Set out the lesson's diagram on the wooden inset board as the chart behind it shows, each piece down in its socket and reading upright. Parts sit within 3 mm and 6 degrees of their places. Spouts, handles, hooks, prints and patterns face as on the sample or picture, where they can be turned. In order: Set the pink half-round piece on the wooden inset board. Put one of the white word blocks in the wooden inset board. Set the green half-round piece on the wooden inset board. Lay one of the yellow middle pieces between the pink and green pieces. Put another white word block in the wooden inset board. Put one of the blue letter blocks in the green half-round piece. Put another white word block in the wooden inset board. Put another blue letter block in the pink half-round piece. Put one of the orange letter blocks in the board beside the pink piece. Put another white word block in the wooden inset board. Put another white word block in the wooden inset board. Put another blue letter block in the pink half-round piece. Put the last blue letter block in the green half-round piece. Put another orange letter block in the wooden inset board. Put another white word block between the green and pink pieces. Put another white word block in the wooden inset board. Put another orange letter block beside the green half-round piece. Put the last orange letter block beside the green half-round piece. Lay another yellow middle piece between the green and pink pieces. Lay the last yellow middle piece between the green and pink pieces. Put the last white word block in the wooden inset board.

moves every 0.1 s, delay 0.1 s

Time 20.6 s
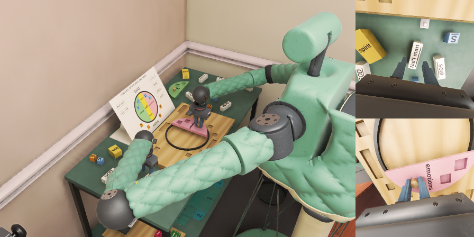C538 R527792603499600502414498551018e638743662 L460795519500600501577500437041e452701398

hold
R501499500
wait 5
R502501501500499500500 L502502501
R503504501499499501500 L502507501499501500500
R502505501e500500500 L501512501
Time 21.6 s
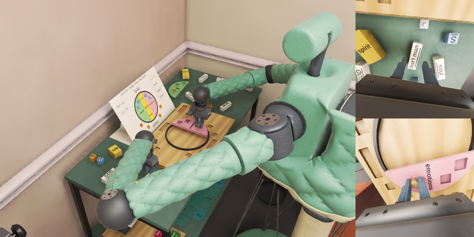C538 R527793603499600501414498550018e639743662 L460796519500600501577500437041e452701398

R502505501 L501515501
R501504500 L501515501
R502504500 L502513500
R502502501 L502509500
R502502501 L501504500
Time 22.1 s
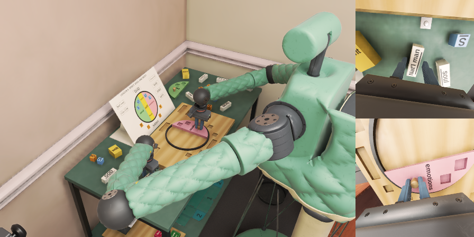C538 R527797603498600501414498550018e640743662 L460804519501600500577499436041e451704401

hold
L501499500
hold
hold
R501501501501500501510 L501498500500500501460
R501501501501500501509
